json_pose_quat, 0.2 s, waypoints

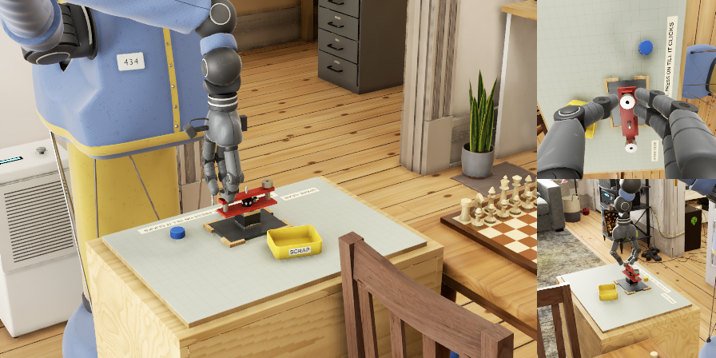R 707 -55 120, 0 -1 -100, -100 6 0, 24, tips 0 -24 177, 15 23 178, -15 23 178. Camera 2249 -754 894, -81 42 -41, 47 88 -1
{"arm": {"position": [0.707, -0.055, 0.120], "rotation": [0.003, 0.685, -0.729, 0.003], "gripper": 0.024, "thumb": [0.000, -0.024, 0.177], "index": [0.015, 0.023, 0.178], "middle": [-0.015, 0.023, 0.178]}}

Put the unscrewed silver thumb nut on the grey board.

{"arm": {"position": [0.706, -0.056, 0.120], "rotation": [0.004, 0.518, -0.855, 0.002]}}
